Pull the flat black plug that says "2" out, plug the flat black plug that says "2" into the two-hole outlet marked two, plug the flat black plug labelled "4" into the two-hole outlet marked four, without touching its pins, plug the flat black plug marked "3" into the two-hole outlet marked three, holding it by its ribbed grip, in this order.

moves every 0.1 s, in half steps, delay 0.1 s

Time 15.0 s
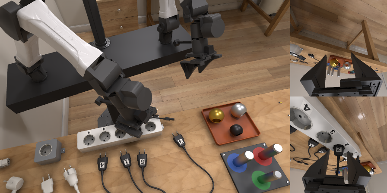C556 R490642315544586473563492578054 L549641371522580443584514552075

R436444502499520498500
R421438482499534496500
R409444454500548494500
R408464429503558495500
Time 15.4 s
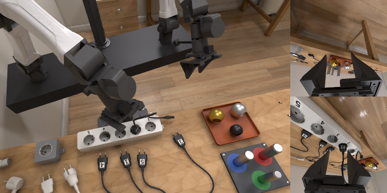C556 R480633314542585467573490568054 L549641371521580443584514552075

R418498408503564497500
R436532392503564497500
R455562390504562499500
R469580397505562503500
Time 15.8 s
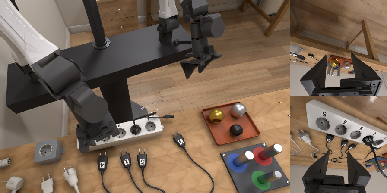C556 R466634296529585455593486533054 L549641371521580443585514552075

R475578418506556505500
R481562449504542507500
R482542476505526509500
R488526487504514507500
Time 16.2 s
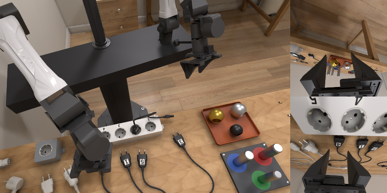C556 R462647283511587452599488502054 L549641371522580443584514552075

hold
hold
hold
R496514493501504502500
R501520489498504501500
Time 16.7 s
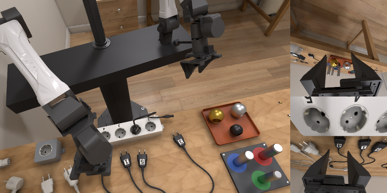C556 R462648283509587452599489499054 L549641371521580443584514552075

R500532487499506502500
R495544489501506504500
R492548494503506503500
R496540495
